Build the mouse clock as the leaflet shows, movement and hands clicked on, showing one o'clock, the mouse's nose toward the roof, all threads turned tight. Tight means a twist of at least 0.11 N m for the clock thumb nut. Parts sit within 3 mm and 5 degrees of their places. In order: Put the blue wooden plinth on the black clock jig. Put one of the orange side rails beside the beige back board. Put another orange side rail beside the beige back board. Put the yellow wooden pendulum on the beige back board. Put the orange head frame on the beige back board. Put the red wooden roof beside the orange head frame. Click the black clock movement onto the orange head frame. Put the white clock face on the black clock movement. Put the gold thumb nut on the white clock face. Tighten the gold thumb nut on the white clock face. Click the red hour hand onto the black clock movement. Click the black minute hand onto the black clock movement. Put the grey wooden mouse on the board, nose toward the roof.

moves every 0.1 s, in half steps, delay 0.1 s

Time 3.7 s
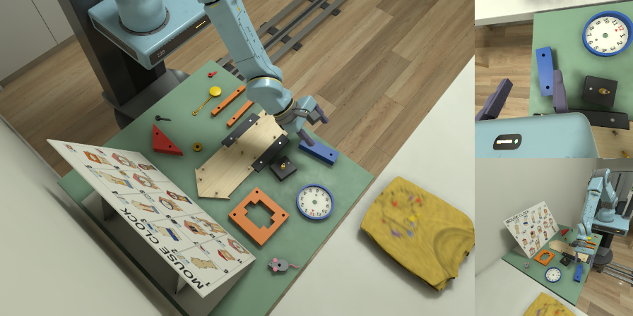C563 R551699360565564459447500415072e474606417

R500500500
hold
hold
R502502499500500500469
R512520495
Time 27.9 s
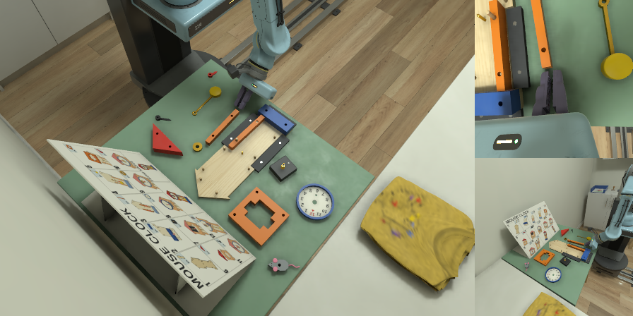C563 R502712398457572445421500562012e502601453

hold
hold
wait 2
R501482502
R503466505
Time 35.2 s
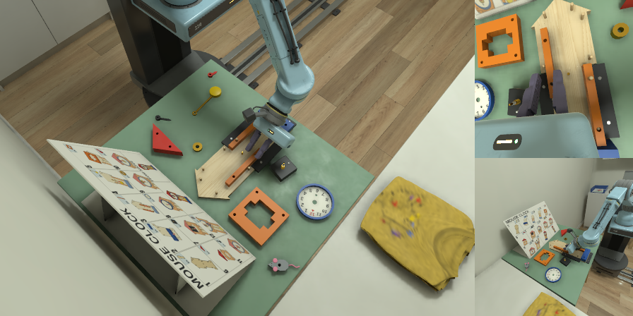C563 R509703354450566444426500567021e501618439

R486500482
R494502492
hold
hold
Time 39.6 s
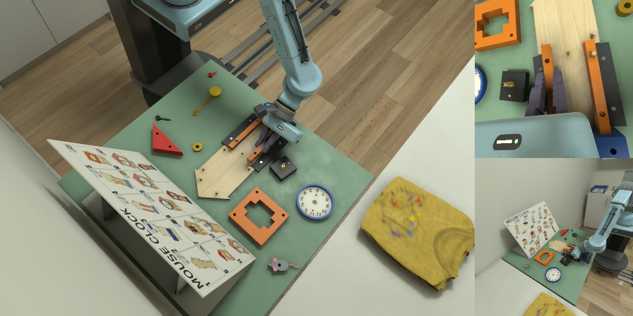C563 R517708361450564442424500566013e506620441

R500514500
hold
hold
R498500501500500500510
R495500503500500500507
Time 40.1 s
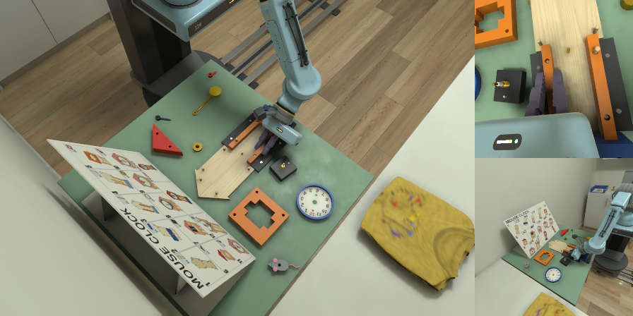C563 R517711361450564442424500565013e507622440

hold
hold
hold
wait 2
R499474504
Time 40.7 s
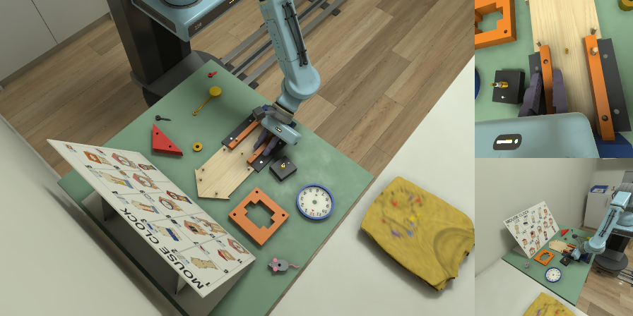C563 R516711361450564442424500565020e507622440

R493452511
R473452535500498498500
R450468560502498499500
R438478575505498497500e463426532
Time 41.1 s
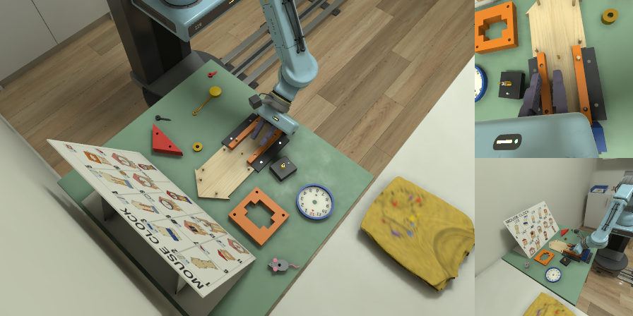C563 R510702369451565441424501565020e503610446

R437490579505498495500e461434532
R435498581505498495500e466442531
R437500581505498497500e470450530
R437504581505498497500
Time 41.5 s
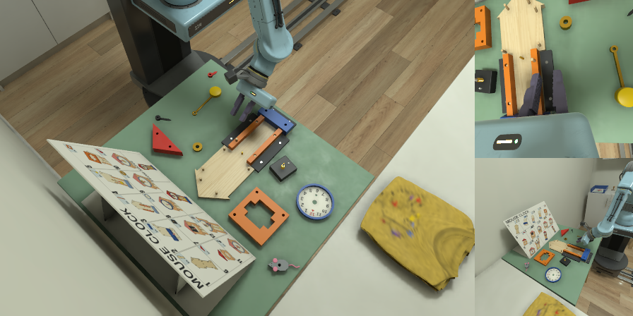C563 R499700384454568443423501563020e497599451

R437510579505500497500
R441514574505500497500
R444520567505498497500
R458522552
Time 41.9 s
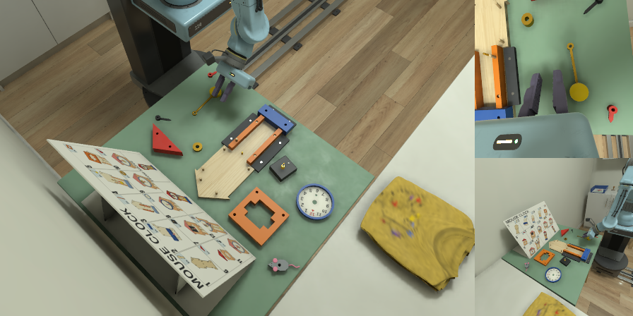C563 R486702400456571444422501562020e492591457

R475524533502500499500
R490516514
R495506505
hold
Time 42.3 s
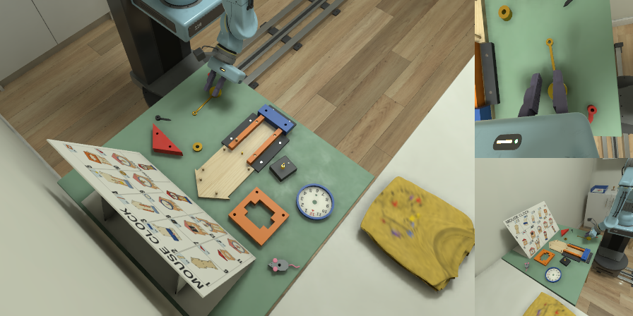C563 R481706406457572445422501562020e491591456

hold
hold
R490512489500498500493
R481524479
R481530479
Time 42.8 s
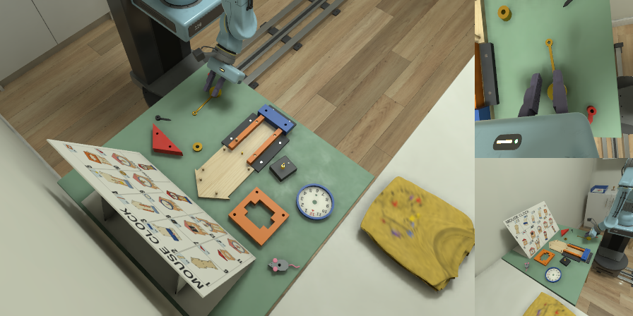C563 R480707406457572445421501562019e491592455

R489530487
R495526495
R496520499
R500512500
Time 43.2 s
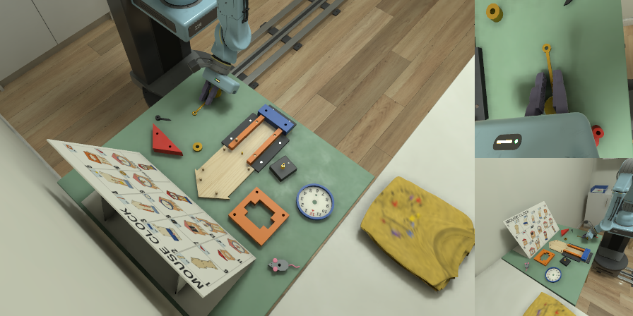C563 R477713403457572445421500562013e491597450

R500510500502498500500
hold
hold
R500506498502500499487
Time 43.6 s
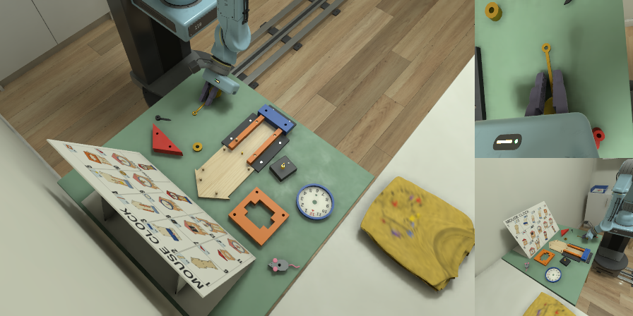C563 R477714403457571444421500561013e492597449

R502502499
R503500497
hold
R502500499
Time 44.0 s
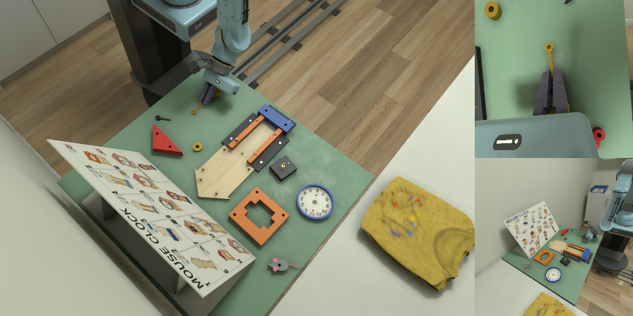C563 R477714402457572445421500561004e491597450

hold
hold
hold
R505472495
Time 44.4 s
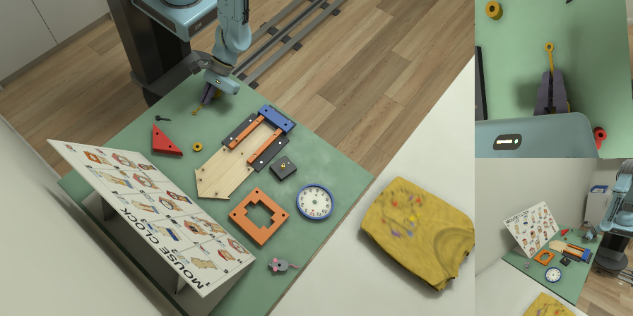C563 R477714402458572445421500561004e491597450

R514446485
R535442465500502500500
R558454442500504500500e503492511
R571468431500506500500e510512492
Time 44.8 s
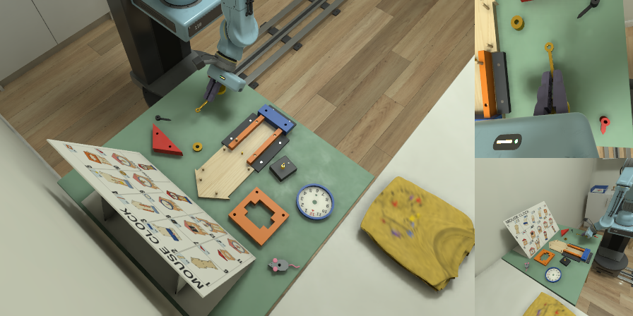C563 R483704396457572445421500562004e490592455

R571478429e515526481
R575488428500504500500
R574496428500504500500
R574506428500504500500
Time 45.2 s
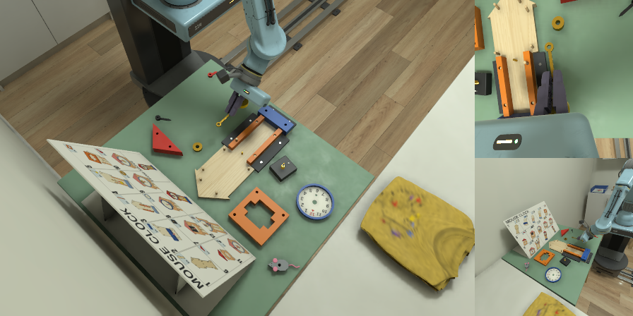C563 R499700381455572447424500565004e493596452

R563514437
R546522454500502500500
R530528470
R514520487
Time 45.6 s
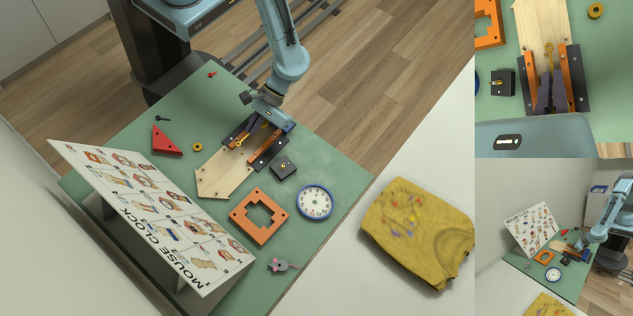C563 R511703369454572449425500567004e499608445

hold
hold
R500500500
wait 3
R502510499
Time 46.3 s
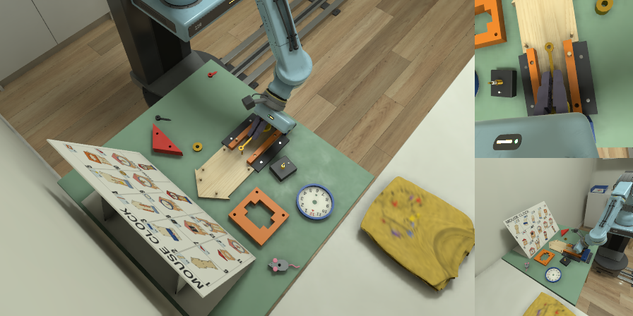C563 R512705368454572448425500566004e501611443

R505520497500498502500
R505524497
R502520499498498500500
R500520498
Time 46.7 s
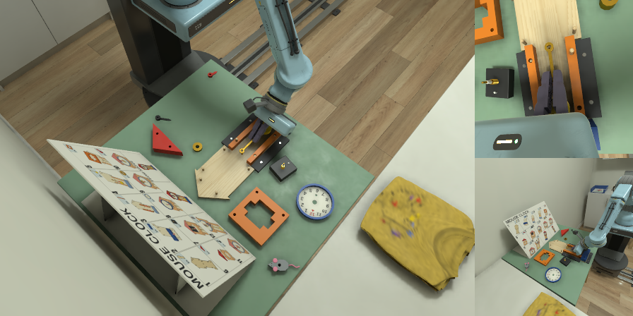C563 R513708367454572448425500566004e502614442

R500520500
R500512500
R500504500
hold
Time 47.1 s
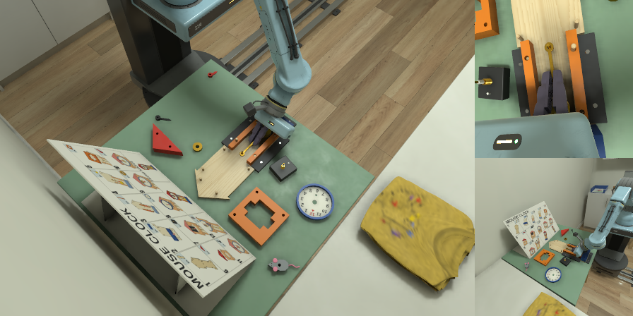C563 R513712367455571447424501565004e503616442

hold
R498502501500500500510
R495500503500500500507
hold
hold
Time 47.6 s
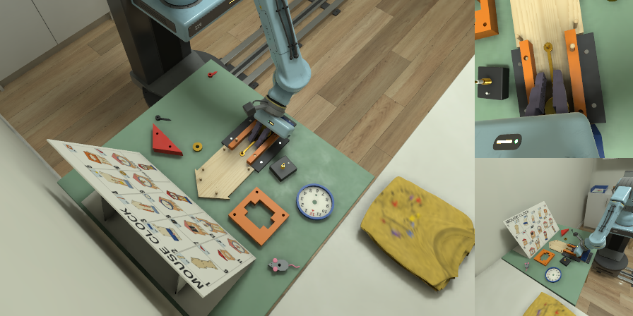C563 R513712368455572447424500565013e503616442

hold
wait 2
R500476500
R499454496500496500500e480470507
R501454478500476500500
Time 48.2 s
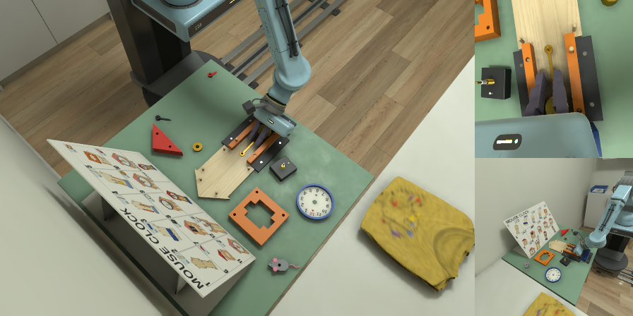C563 R512708368455571447424501565013e503614442

R503470453500456502500
R504480443500446502500
R504488441498444501500
R506494444498444500500
